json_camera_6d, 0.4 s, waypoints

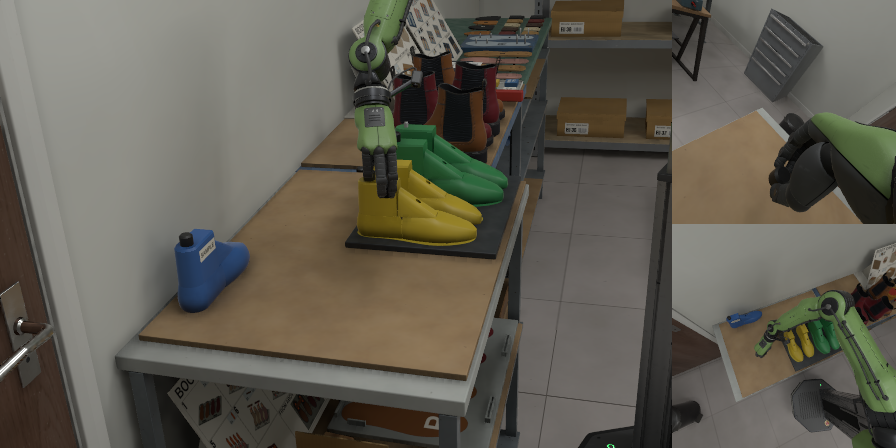R 86 -64 1451, 7 91 41, -1 41 -91, 18, tips 15 31 124, 23 64 125, 6 64 125, -10 42 58. Base. Camera 746, -7 -91 -41
{"arm": {"position": [0.086, -0.064, 1.451], "rotation": [0.998, -0.059, -0.036, -0.009, 0.409, -0.913], "gripper": 0.018, "thumb": [0.015, 0.031, 0.124], "index": [0.023, 0.064, 0.125], "middle": [0.006, 0.064, 0.125], "ring": [-0.010, 0.042, 0.058]}, "base": [0.000, 0.000, 0.000]}

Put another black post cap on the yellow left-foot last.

{"arm": {"position": [0.086, -0.064, 1.452], "rotation": [0.997, -0.061, -0.036, -0.008, 0.408, -0.913], "gripper": 0.003, "thumb": [0.016, 0.037, 0.122], "index": [0.024, 0.062, 0.125], "middle": [0.006, 0.061, 0.124], "ring": [-0.010, 0.042, 0.058]}, "base": [0.000, 0.000, -0.224]}
